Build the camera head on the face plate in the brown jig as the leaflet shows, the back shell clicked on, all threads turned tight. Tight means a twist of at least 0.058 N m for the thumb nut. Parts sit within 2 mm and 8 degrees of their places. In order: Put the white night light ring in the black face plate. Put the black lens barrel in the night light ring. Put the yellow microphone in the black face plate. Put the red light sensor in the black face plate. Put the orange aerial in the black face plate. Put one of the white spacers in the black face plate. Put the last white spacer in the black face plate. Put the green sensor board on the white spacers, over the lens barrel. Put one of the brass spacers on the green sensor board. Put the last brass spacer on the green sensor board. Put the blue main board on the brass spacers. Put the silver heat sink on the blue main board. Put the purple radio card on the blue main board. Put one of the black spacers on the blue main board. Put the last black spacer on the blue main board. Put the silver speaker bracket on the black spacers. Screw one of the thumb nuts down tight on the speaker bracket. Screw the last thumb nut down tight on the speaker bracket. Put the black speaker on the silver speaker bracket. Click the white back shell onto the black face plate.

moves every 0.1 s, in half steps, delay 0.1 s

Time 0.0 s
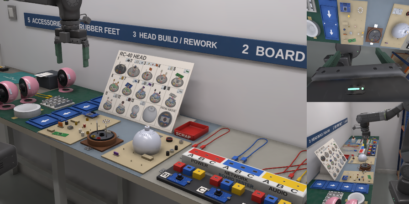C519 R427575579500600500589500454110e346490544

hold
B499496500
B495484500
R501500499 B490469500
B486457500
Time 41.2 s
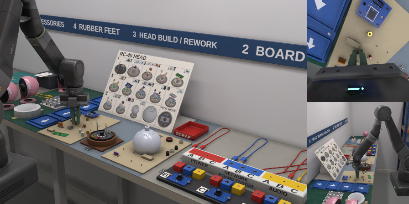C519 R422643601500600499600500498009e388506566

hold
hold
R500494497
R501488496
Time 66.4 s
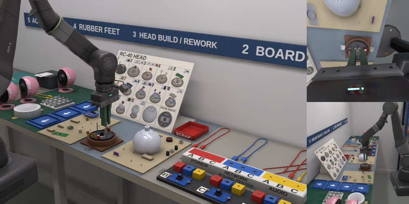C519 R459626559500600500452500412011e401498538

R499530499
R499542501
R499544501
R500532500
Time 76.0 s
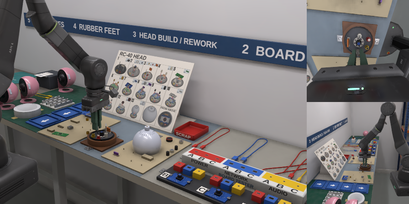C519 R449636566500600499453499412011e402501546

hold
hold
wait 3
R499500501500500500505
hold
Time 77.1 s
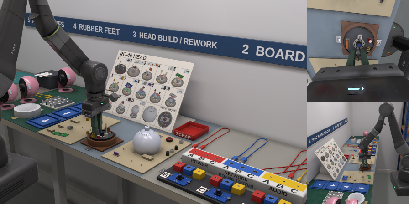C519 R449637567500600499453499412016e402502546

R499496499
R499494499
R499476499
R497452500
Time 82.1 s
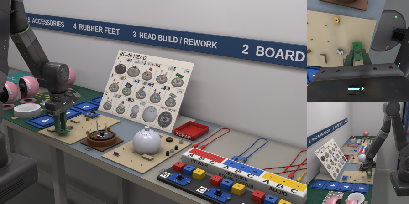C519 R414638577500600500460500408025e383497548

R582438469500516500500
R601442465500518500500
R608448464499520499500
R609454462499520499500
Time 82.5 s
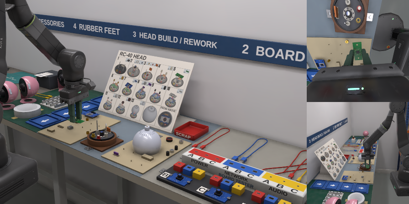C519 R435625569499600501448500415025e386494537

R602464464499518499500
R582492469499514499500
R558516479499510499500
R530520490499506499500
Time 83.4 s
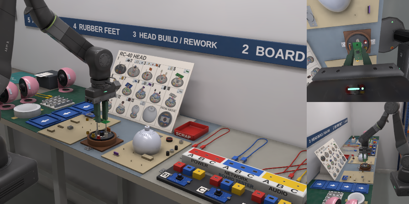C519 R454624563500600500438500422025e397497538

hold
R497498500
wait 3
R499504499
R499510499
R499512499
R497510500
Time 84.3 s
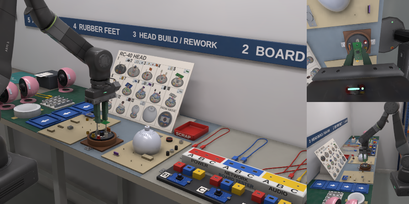C519 R454625563500600500438500422025e398498538

R497510500
R499510499
R499508499
hold
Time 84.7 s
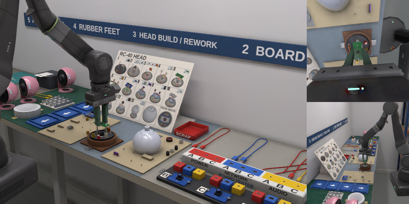C519 R454628563500600500438500422025e399498540

hold
hold
R499508499
R499518499
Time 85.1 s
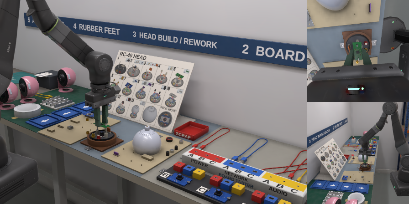C519 R454629563500600500438500422025e400499540

R500526500
R499528501
R497520500
R499510499
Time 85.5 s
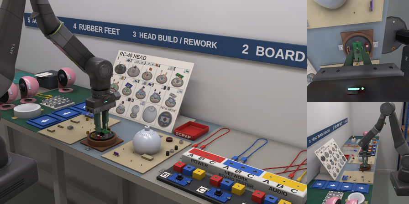C519 R454634563500600500438500422025e403501543

R499504499
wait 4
R499502499500500500510
R499502499500500500504
hold
hold
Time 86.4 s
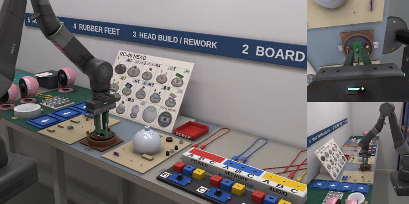C519 R454635563500600500438500422025e404501543

hold
hold
R499494501
R499490501
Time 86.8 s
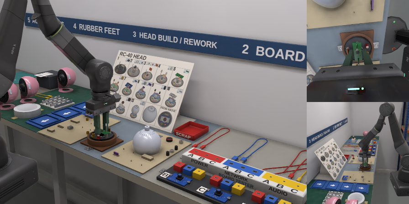C519 R454635563500600500438500422029e404501543

R496474501500498500500
R494448503500490500500
R483438514500470500500
R467444530500440500500
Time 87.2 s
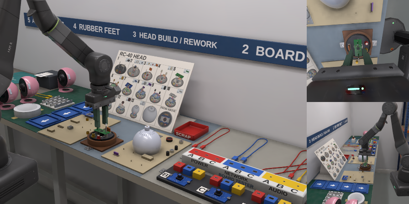C519 R453626564500600500447500415029e397497539

R457466542500414500493
R453490546500402500500
R453518546500402500500
R456546544500408500500
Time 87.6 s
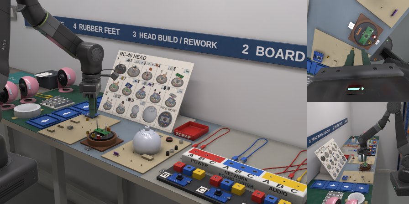C519 R443623574500600500515500401022e390496540

R466562534500430500500
R480566517501462501500
R491552506501484501500
R496528501
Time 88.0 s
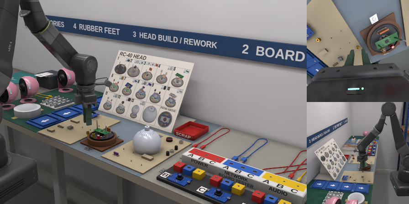C519 R438636579500600500548500412022e395501551

R497508500
R499500499500500500500
hold
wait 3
R499508499
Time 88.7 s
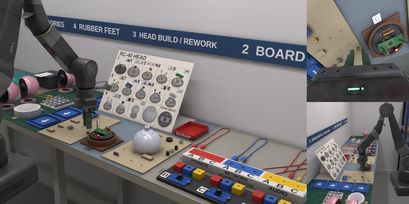C519 R438637579500600500549500413022e396501552

R499518499
R499524499
R500524497
R500520497
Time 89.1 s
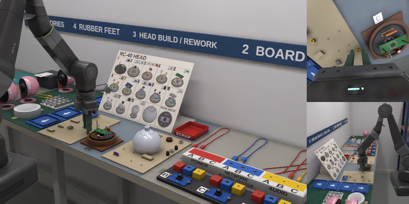C519 R438642579500600500549500413022e399504555

R499512499
hold
hold
R499498499500500500486
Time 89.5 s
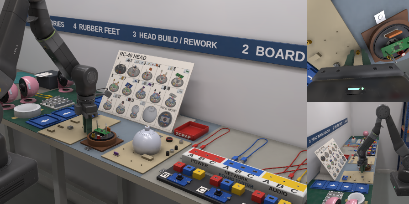C519 R438644579500600500549500413022e400505556

hold
hold
hold
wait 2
R499498499501500499497
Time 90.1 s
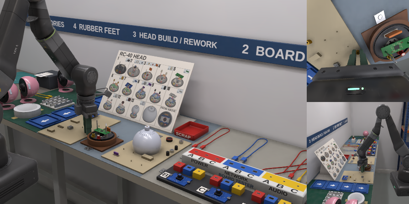C519 R438644579500600500549500413011e400505556

R499498499501500499497
R499500499500500500497
hold
hold
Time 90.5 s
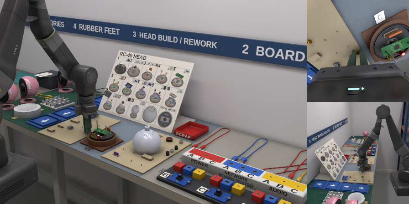C519 R438644579500600500549500413011e400504556

R500494500
R500484500
R500462497
R506438492
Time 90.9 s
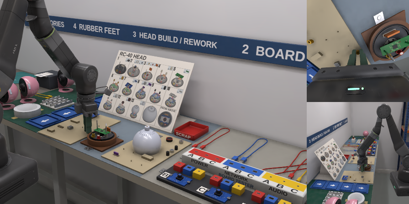C519 R438640579500600500549500413011e397502553

R521418476500498500500
R540410458
R564428437500496500500
R577456424500494500500
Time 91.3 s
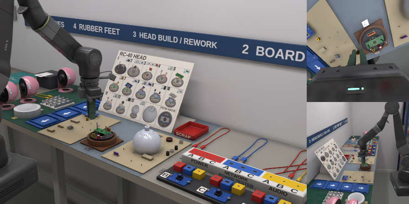C519 R447623570500600500550500414011e393496539

R570488434
R550510451499498499500
R527516473
R509510492
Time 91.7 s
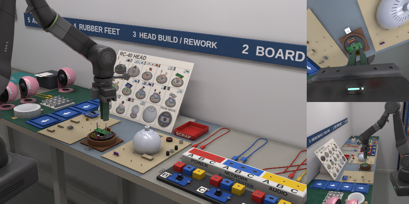C519 R459623559500600500552500415011e399497536

R499504499
hold
hold
hold
R499504501
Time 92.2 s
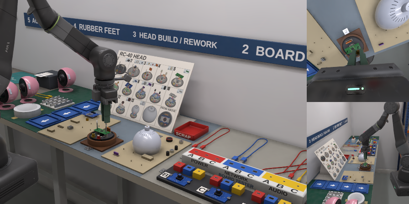C519 R459623559500600500552500415011e399497536

R499510499
R499512499
R497512500
R497512500
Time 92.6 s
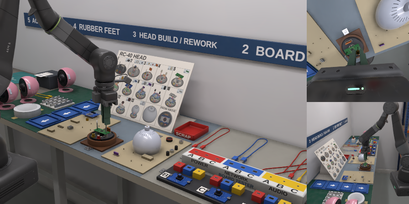C519 R459626559500600500552500415011e401498538

R499512499
hold
hold
hold
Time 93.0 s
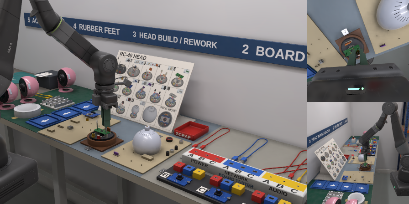C519 R459627559500600500552500415011e402499538

R497508500
R497518500
R500524500
R500524500
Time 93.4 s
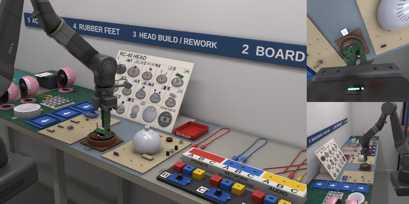C519 R459631559500600500552500415011e404500540

R500518500
R499510499
hold
hold
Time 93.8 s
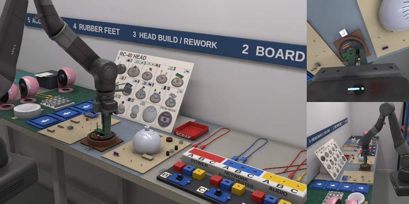C519 R459634559500600500552500415011e406501541

hold
R497500500
hold
hold
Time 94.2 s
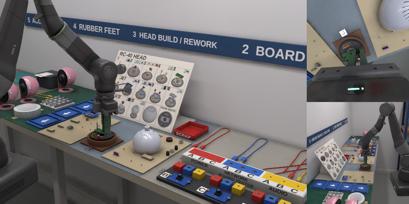C519 R459634559500600500552500415011e406501541

R499500499500500500505
hold
hold
hold
hold
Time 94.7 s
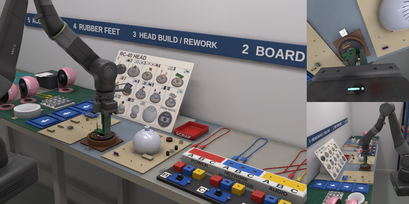C519 R459634559500600500552500415016e406501541

hold
hold
R497494500
R497486500
R499462501
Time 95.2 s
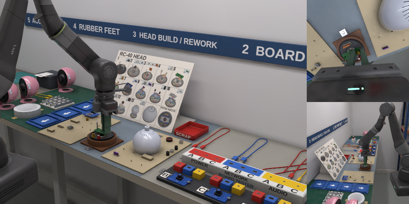C519 R459633559500600500552500415016e405501541

R496438504
R489416520500498500500
R477412539500498500506
R463452571500496500500
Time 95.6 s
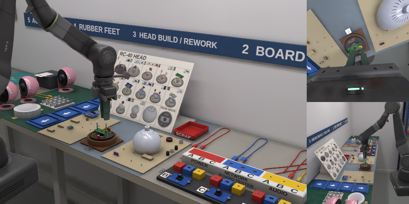C519 R457616563500600500553500415016e394496535

R451502593500494500500
R450536603
R449550602501496501500
R449554602501494501500
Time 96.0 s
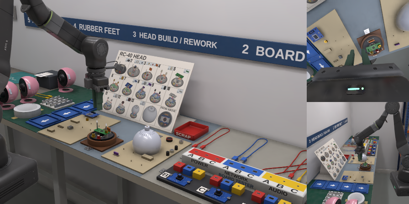C519 R446621585500600500556500417022e392498546

R449554602500494500500
R450554597500494500500
R453554592
R461550575503496500500
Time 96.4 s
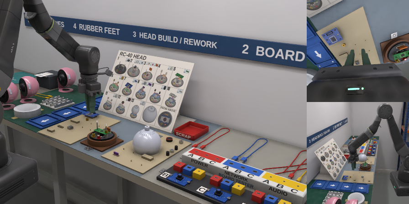C519 R435633607500600499559499419022e392505562

R471544554
R484528527
R494514508
hold
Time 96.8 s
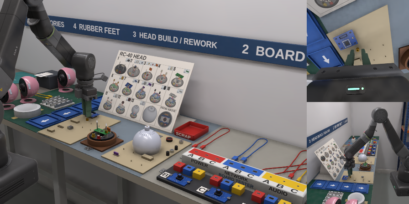C519 R431639614500600500560500420022e392510570

hold
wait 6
R501500499
hold
hold
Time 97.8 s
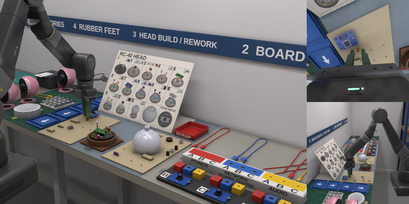C519 R432640614500600500560500420022e393510570

hold
R499508499
R497518497
R499520499
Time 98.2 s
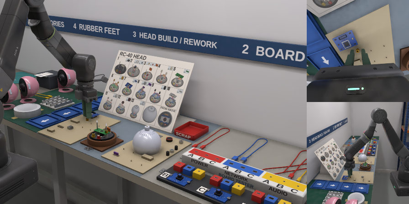C519 R432642614500600500560500420022e393511571

R499514499
R500506497
hold
hold
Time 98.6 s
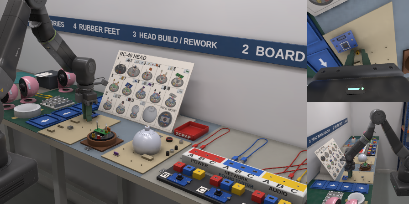C519 R432644614500600500560500420022e394512572

R499500499500500500486
hold
hold
hold
hold
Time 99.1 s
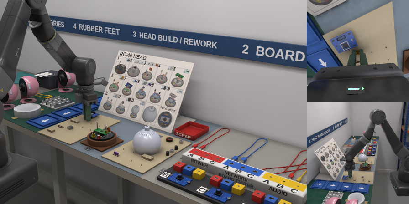C519 R432644614500600500560500420011e394512572

hold
hold
hold
R499494499
R501486496
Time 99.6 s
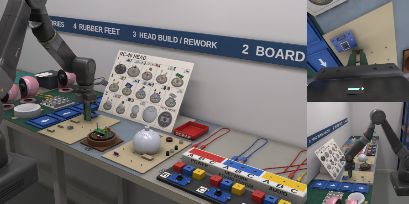C519 R432644614500600500560500420011e394512572

R507472476500498500500
R517460452
R527450425500496500500
R534448407500494500500
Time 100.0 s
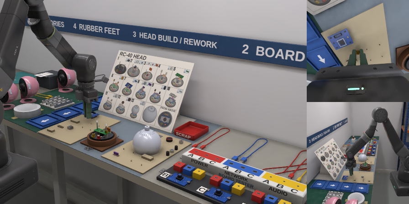C519 R434637607500600500561500421011e393506563

R537448396500494500500
R539450391500494500500
R539452391
R537458396499496499500
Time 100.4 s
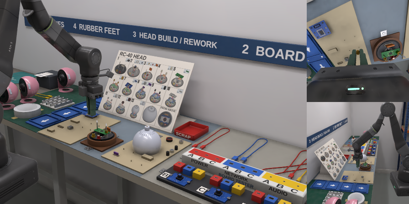C519 R443626584500600501565501424011e393498545

R532476412499494499500
R524496434
R514506463497498500500
R504508487
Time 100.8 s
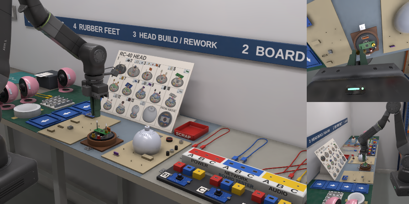C519 R449622567500600501567501426011e393496538

hold
hold
hold
R499504499
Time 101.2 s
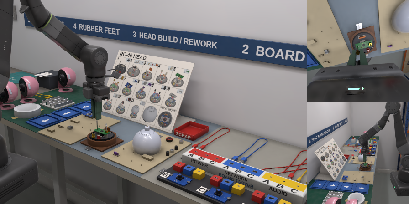C519 R450623566500600500567500426011e394496538

R499510499
R499512499
R500512500
R500512500
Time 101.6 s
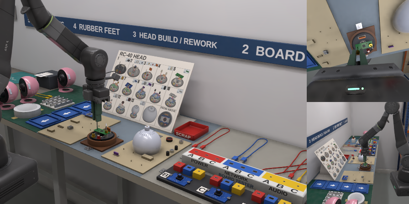C519 R450626566500600500567500426011e395497540

R497510500
R497506500
hold
hold
R497502500
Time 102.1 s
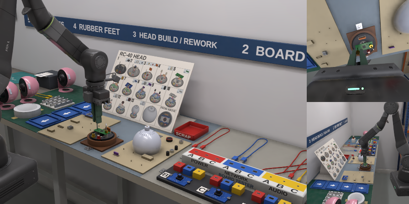C519 R450627566500600500567500426011e396497540

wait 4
R496502499
hold
R497504500
hold
hold
R499502499
hold
R496500499
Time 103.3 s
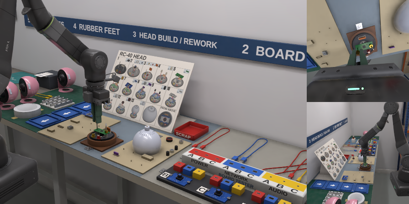C519 R450627566500600500567500426011e396497540

hold
hold
R497500500
R499502499
R500502500
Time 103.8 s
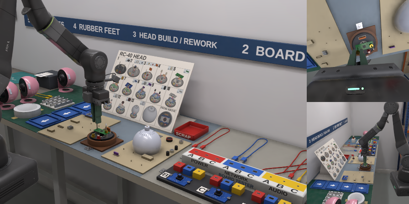C519 R449627566500600500567500426011e396498540

hold
hold
hold
R499508499
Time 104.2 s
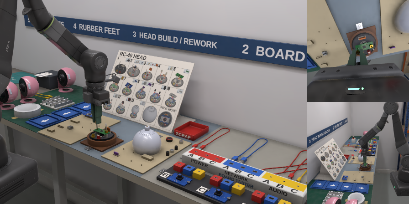C519 R450627566500600500567500426011e396498540

R499518499
R500526500
R500526500
R499518499
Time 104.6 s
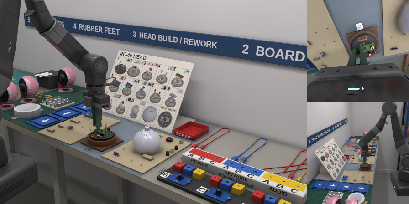C519 R450633566500600500567500426011e400500543

R499510499
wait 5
R497500500500500500505
hold
hold
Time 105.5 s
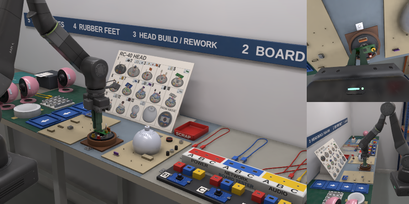C519 R450634566500600500567500426011e400500544

hold
hold
hold
R500496500
R500492500
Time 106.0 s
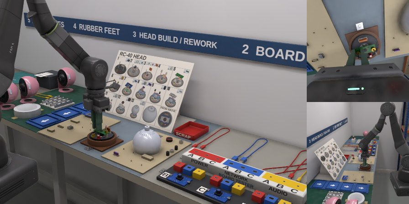C519 R450634566500600500567500426016e400500544

R499472499
R499444499
R497416506
R491394520500498500500
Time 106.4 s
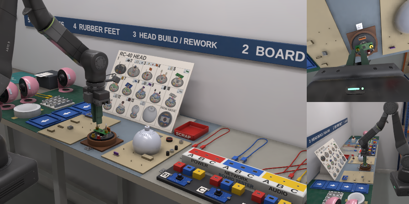C519 R450622567500600500567500426016e393496538

R484414549500494500500
R474466588500490500500
R471514613500488500540
R468542619500488500540
